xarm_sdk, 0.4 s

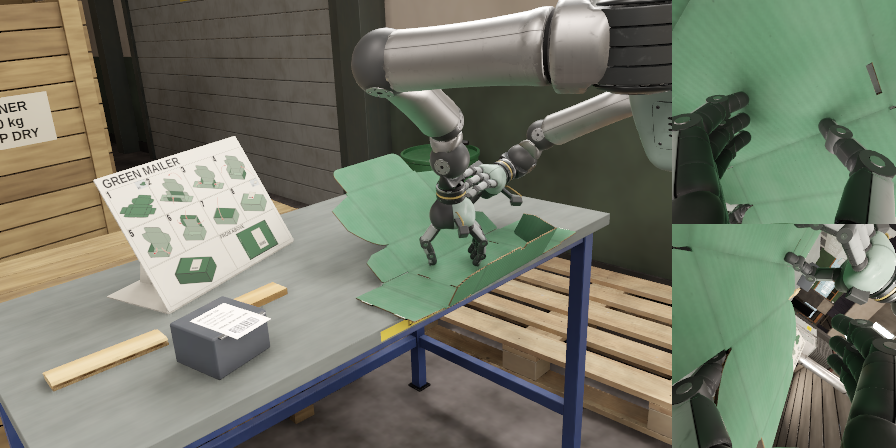R 638 -104 93, 7 97 -24, -58 23 78, 97, tips 0 -60 145, 23 55 147, 0 55 147, -23 55 147. L 538 30 23, 14 -19 -97, 63 77 -6, 71, tips 0 46 145, 23 -43 146, 0 -43 147, -23 -43 147. Base. Camera -277 969 541, 75 -58 -33, -63 -77 -8
right.set_servo_cartesian([637.6, -104.0, 92.7, 107.0, 35.3, -173.9])
right.set_gripper_position(655)
right.move_thumb(0.0, -60.2, 144.6)
right.move_index(23.0, 54.7, 147.0)
right.move_middle(0.0, 54.7, 147.1)
right.move_ring(-23.0, 54.7, 147.1)
left.set_servo_cartesian([538.2, 29.6, 23.3, -176.5, 13.2, 141.7])
left.set_gripper_position(476)
left.move_thumb(0.0, 45.5, 144.9)
left.move_index(23.0, -42.5, 146.2)
left.move_middle(0.0, -42.7, 146.6)
left.move_ring(-23.0, -42.7, 146.6)
base.move(0.0, 0.0, 0.0)

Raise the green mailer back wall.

right.set_servo_cartesian([608.4, -112.8, 100.1, 106.2, 48.1, -164.4])
right.set_gripper_position(684)
right.move_thumb(0.0, -59.4, 145.6)
right.move_index(23.0, 58.3, 146.8)
right.move_middle(0.0, 58.7, 146.9)
right.move_ring(-23.0, 58.7, 146.9)
left.set_servo_cartesian([535.7, 29.8, 13.5, -175.7, 13.2, 141.4])
left.set_gripper_position(458)
left.move_thumb(0.0, 42.8, 145.8)
left.move_index(23.0, -44.4, 147.1)
left.move_middle(0.0, -43.1, 146.6)
left.move_ring(-23.0, -43.1, 146.6)
